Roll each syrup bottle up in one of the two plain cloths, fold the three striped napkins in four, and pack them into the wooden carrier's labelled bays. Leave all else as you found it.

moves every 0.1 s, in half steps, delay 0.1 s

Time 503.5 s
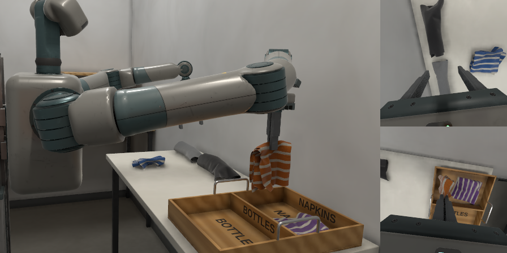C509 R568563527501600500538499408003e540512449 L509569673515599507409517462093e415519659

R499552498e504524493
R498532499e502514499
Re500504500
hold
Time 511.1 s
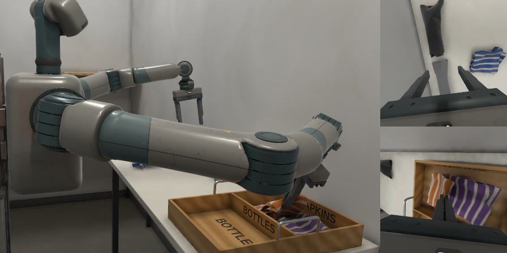C509 R576598507482589542535546418003e536544411 L509569672515599507409517462093e415519659

R503508490
R503510488506500502500
R503510488
R503510488506502502500
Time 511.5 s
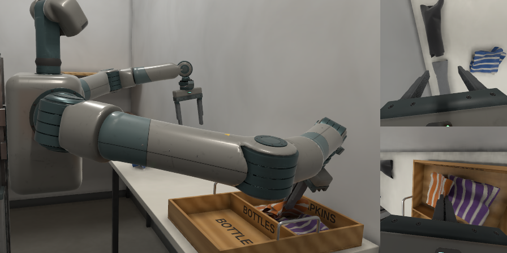C509 R577600505481587545534549420003e536546409 L509569673515599507409517462093e415519659

R503508490
R501508490506500502500
R501510490
R501510490505500503500
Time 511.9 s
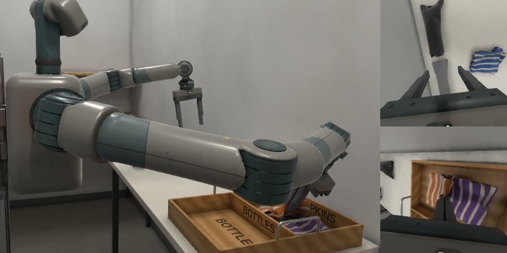C509 R578601504480586547533551421003e535547408 L509569672515599507409517462093e415519659

R503510490
R503508490506500502500
R503508490
R503508488504500501500
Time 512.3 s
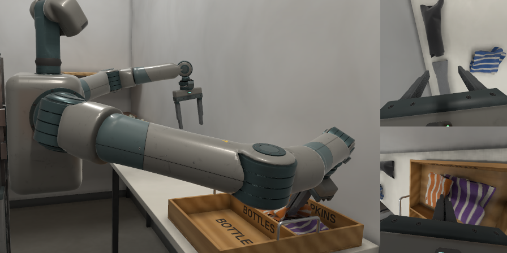C509 R578603502479584549533554422003e534548407 L509569673515599507409517462093e415519659

R503510488504500501500
R503510488504500501500
R503510488504500501500
R503508488504500501500
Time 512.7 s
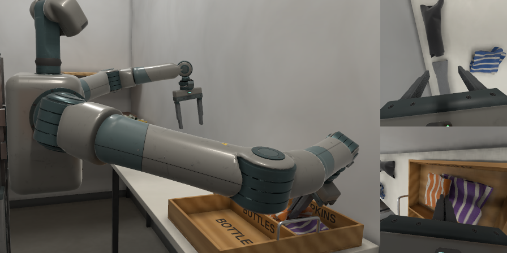C509 R579604500478583551532556423003e534550405 L509569672515599507409517462093e415519659

R503508490504500501500
R501508490504500501500
R500506494
R499504496
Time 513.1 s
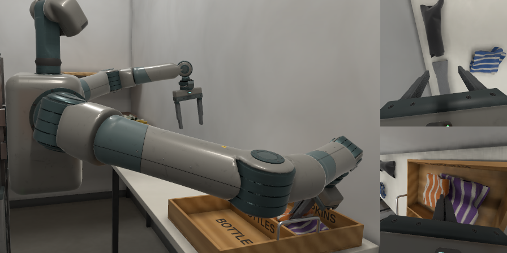C509 R580605499478582553532557425003e533551404 L509569672515599507409517462093e415519659

hold
hold
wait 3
R498500501e503490503
Re503490503
